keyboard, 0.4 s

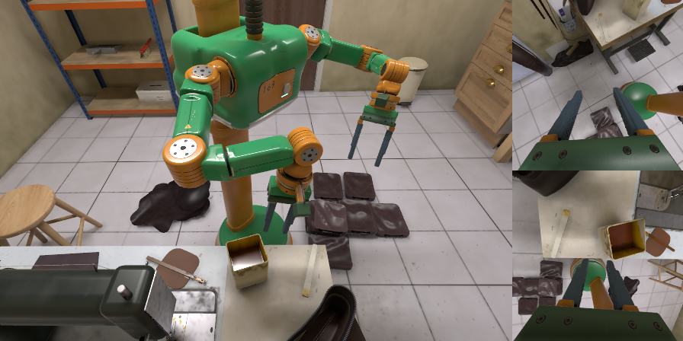R 32 519 335, -19 98 -9, -98 -19 3, 34. L 284 491 532, -23 86 -46, -90 -1 44, 60. Camera 647, -2 71 71, 100 3 0

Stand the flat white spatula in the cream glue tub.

R> d84 f49 w10 k16 e11 l6
